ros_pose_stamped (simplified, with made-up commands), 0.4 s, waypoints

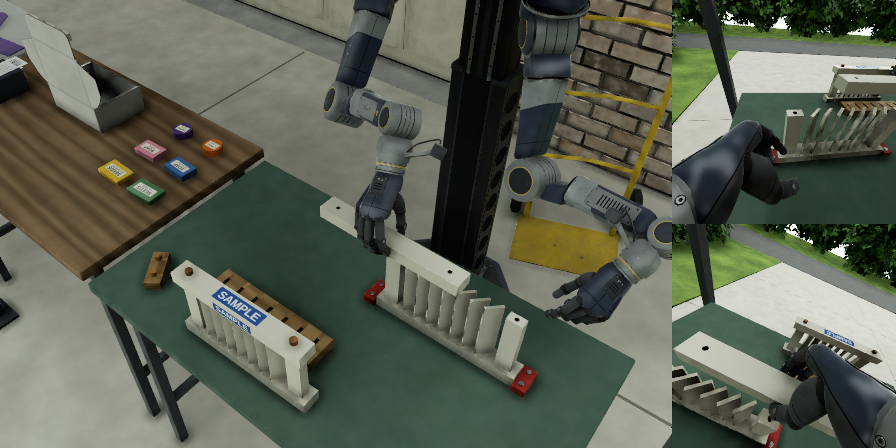R 522 160 212, 0 30 -96, 100 0 0, 39, tips 15 20 124, 21 74 126, 4 74 125, -12 74 122, -28 73 109. L 393 462 130, 11 -63 -77, -98 -17 0, 24, tips 15 -20 125, 15 -73 125, 6 -44 74, -10 -41 66, -21 -39 59. Base. Camera 1260 651 1109, -55 -47 -69, -64 77 -2
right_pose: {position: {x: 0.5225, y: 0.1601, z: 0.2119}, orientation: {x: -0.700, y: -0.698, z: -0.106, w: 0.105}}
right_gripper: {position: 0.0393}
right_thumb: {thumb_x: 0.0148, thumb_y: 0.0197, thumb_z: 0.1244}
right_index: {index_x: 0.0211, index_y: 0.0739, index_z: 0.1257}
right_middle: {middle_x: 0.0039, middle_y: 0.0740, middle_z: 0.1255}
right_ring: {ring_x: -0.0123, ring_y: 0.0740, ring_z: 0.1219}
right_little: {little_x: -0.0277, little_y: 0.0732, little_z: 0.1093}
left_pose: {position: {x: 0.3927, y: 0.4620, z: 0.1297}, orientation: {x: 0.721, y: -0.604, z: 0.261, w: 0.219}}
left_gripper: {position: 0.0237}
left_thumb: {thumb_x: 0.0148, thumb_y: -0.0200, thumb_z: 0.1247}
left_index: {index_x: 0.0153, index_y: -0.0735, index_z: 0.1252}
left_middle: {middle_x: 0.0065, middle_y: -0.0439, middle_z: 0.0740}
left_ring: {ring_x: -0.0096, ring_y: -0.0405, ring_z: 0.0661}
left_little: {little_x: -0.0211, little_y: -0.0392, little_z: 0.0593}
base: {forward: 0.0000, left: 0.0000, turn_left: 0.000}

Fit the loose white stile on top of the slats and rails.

right_pose: {position: {x: 0.5004, y: 0.2512, z: 0.2110}, orientation: {x: -0.692, y: -0.706, z: -0.106, w: 0.106}}
right_gripper: {position: 0.0247}
right_thumb: {thumb_x: 0.0148, thumb_y: 0.0306, thumb_z: 0.1224}
right_index: {index_x: 0.0211, index_y: 0.0679, index_z: 0.1247}
right_middle: {middle_x: 0.0038, middle_y: 0.0711, middle_z: 0.1245}
right_ring: {ring_x: -0.0118, ring_y: 0.0720, ring_z: 0.1214}
right_little: {little_x: -0.0276, little_y: 0.0723, little_z: 0.1093}
left_pose: {position: {x: 0.3927, y: 0.4621, z: 0.1296}, orientation: {x: 0.721, y: -0.604, z: 0.261, w: 0.219}}
left_gripper: {position: 0.0231}
left_thumb: {thumb_x: 0.0149, thumb_y: -0.0205, thumb_z: 0.1247}
left_index: {index_x: 0.0152, index_y: -0.0734, index_z: 0.1252}
left_middle: {middle_x: 0.0065, middle_y: -0.0437, middle_z: 0.0736}
left_ring: {ring_x: -0.0096, ring_y: -0.0406, ring_z: 0.0662}
left_little: {little_x: -0.0217, little_y: -0.0393, little_z: 0.0587}
base: {forward: 0.0001, left: 0.0000, turn_left: 0.000}
